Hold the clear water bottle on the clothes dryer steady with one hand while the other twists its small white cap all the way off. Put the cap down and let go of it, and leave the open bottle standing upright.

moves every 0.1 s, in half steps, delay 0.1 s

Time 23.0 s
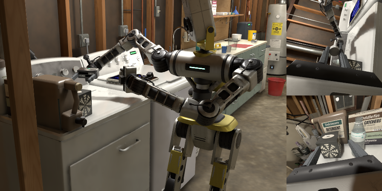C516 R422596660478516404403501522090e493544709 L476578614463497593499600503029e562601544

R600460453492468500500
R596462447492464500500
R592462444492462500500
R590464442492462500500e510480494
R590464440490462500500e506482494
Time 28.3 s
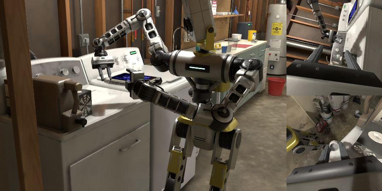C516 R452596648523577441407500463029e501520697 L484579593463497593499600503069e573603534

R468552540534500514500e478488478
R468558540534500514500e474486472
R468558542534500514500
R470566542534500514500
R470578540532500514500
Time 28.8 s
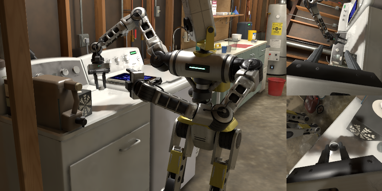C516 R443612660513594468407500463029e493517690 L484579593463497593499600503069e573603534

R476584530526500510500
R488578518514502506500
R496566506
R500550502502500502500
R500534500
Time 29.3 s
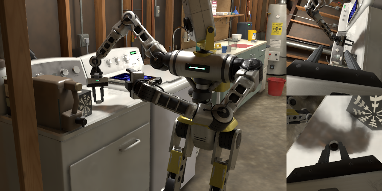C516 R440631664507598481407500463029e482523687 L484579593463497593499600503069e573603534

R500520500500500500500
R500510500
hold
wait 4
L496500500
hold
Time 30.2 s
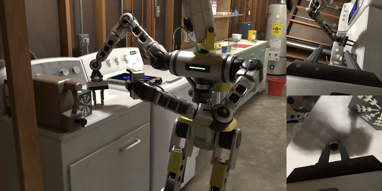C516 R440634664507598481407500463029e480524687 L484579593463497593499600503069e572603534

hold
hold
R500504500500500500536
R500502500
R500498500
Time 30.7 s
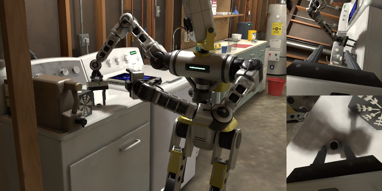C516 R440634664507598481407500463065e480524687 L484579593463497593499600503069e572603534

R500494500
R498484502
R496468504
R492442508e526472494
R490422510
